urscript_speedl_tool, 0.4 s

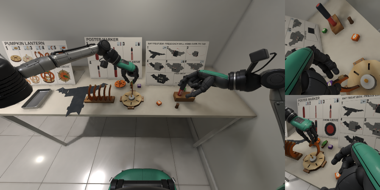R 173 269 280, -75 65 -12, -17 -1 99, 34, tips 15 13 124, 15 81 125, 7 43 74, -10 40 66, -22 39 59. L -69 364 450, 5 100 2, -100 5 -6, 16, tips 15 -31 124, 24 -62 125, 6 -62 125, -10 -41 65, -21 -39 59. Base. Head 0 40. Camera 488, 0 74 68, 100 0 0

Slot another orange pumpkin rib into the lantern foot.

speedl(in_tool([0.000, 0.000, 0.000, 0.00, 0.00, 0.00]), a=5) # right
rq_move(165) # right
set_thumb([0.000, 0.000, 0.000]) # right
set_index([0.000, 0.000, 0.000]) # right
set_middle([0.000, 0.000, 0.000]) # right
set_ring([0.000, 0.000, 0.000]) # right
set_little([0.000, 0.000, 0.000]) # right
speedl(in_tool([0.031, 0.085, -0.121, -0.13, 0.00, 0.06]), a=5) # left
rq_move(213) # left
set_thumb([0.000, 0.000, 0.000]) # left
set_index([0.000, 0.000, 0.000]) # left
set_middle([0.000, 0.000, 0.000]) # left
set_ring([0.001, 0.003, 0.001]) # left
set_little([0.000, 0.000, 0.000]) # left
set_base([0.000, 0.000, 0.000])
set_head([0.00, 0.00])
